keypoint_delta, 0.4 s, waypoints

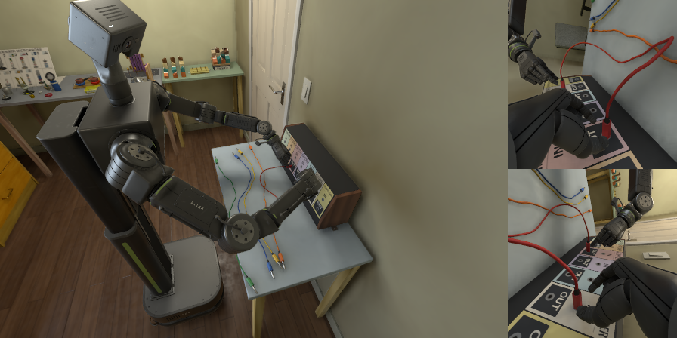R 238 685 640, 57 79 23, -34 -3 94, 14, tips 15 21 104, 13 59 105, 5 36 58, -9 34 51, -18 33 47. L 169 741 845, 60 80 9, -17 2 99, 13, tips 15 -21 104, 13 -59 105, 5 -36 58, -9 -34 51, -18 -34 47. Base. Camera 851, 1 68 73, 100 -1 0

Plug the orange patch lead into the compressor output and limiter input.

R438511458528473473551467467t499500500i500500500m500500503r500500503l500500501 L445484545486496536502498531t498500500i500501500m500500504r500500503l501500501 B500500500
